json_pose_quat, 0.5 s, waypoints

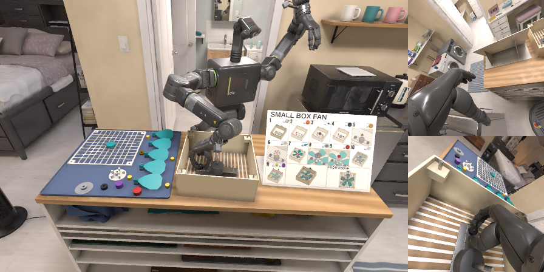R 485 -398 37, 0 -1 -100, -67 -74 1, 28, tips 16 25 124, 24 68 126, 6 69 126, -10 42 58, -22 41 52. L 262 239 442, 0 0 -100, -100 0 0, 96, tips 15 12 123, 21 -106 124, 4 -106 125, -13 -107 122, -28 -104 102. Base. Camera 1128 -680 640, -76 35 -55, 40 92 3
{"right": {"position": [0.485, -0.398, 0.037], "rotation": [0.003, 0.933, -0.361, -0.001], "gripper": 0.028, "thumb": [0.016, 0.025, 0.124], "index": [0.024, 0.068, 0.126], "middle": [0.006, 0.069, 0.126], "ring": [-0.010, 0.042, 0.058], "little": [-0.022, 0.041, 0.052]}, "left": {"position": [0.262, 0.239, 0.442], "rotation": [0.001, 0.707, -0.708, -0.001], "gripper": 0.096, "thumb": [0.015, 0.012, 0.123], "index": [0.021, -0.106, 0.124], "middle": [0.004, -0.106, 0.125], "ring": [-0.013, -0.107, 0.122], "little": [-0.028, -0.104, 0.102]}, "base": [0.000, 0.000, 0.000]}

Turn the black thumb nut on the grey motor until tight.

{"right": {"position": [0.484, -0.398, 0.039], "rotation": [0.000, 0.985, 0.174, -0.002], "gripper": 0.029, "thumb": [0.015, 0.025, 0.124], "index": [0.024, 0.069, 0.126], "middle": [0.006, 0.068, 0.126], "ring": [-0.010, 0.040, 0.063], "little": [-0.022, 0.040, 0.056]}, "left": {"position": [0.261, 0.239, 0.442]}}
